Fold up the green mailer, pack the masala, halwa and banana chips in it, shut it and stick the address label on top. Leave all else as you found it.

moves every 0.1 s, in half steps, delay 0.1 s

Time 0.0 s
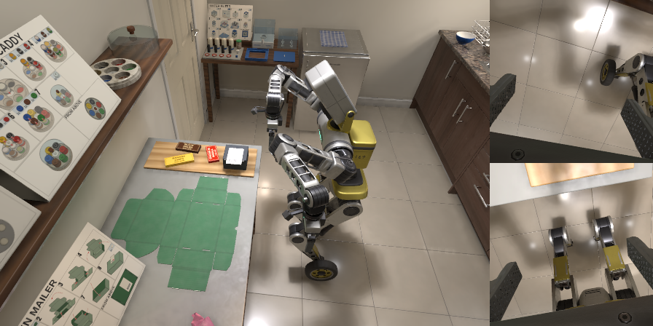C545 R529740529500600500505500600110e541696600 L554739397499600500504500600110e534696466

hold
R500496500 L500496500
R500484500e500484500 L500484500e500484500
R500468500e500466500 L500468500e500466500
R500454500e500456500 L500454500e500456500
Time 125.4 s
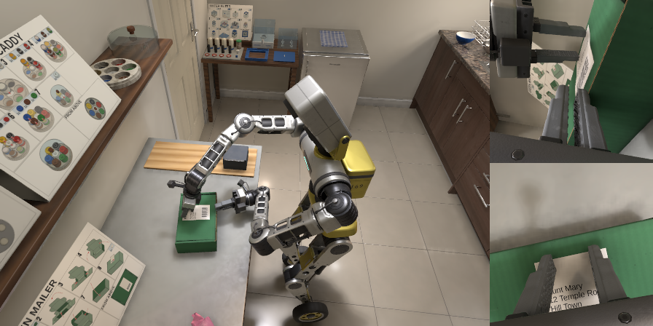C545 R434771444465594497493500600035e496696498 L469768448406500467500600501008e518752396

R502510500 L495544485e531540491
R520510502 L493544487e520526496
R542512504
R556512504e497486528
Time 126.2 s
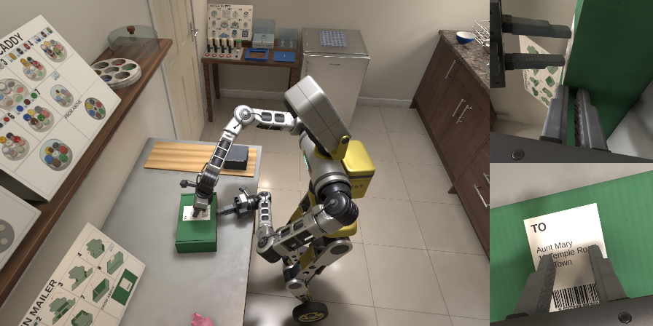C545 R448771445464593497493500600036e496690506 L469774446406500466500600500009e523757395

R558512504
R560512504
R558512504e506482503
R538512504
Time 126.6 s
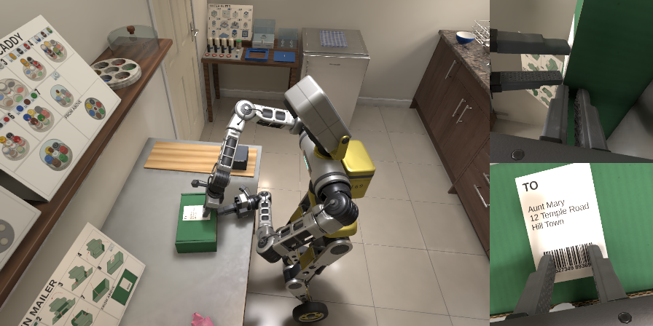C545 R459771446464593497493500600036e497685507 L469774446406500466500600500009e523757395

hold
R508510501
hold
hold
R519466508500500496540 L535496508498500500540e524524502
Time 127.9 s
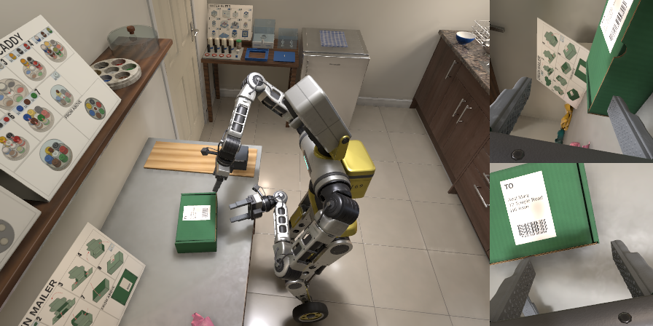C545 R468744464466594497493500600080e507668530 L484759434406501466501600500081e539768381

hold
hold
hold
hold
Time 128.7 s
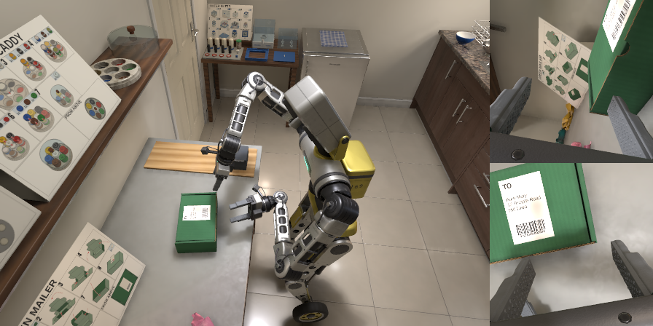C545 R467744464466594498493500600080e507668530 L484759434406500466500600500081e539768381

hold
hold
hold
hold
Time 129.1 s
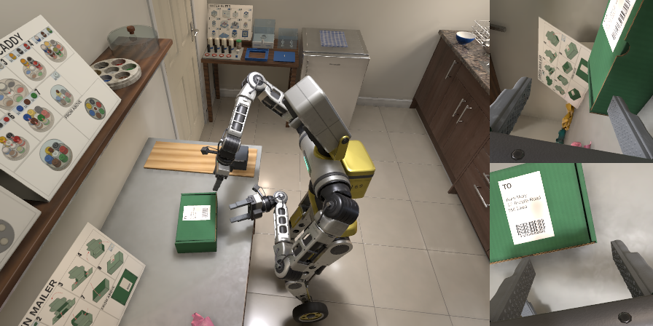C545 R467744464466594498493500600080e507668530 L484759434406500466500600500081e539768381

done
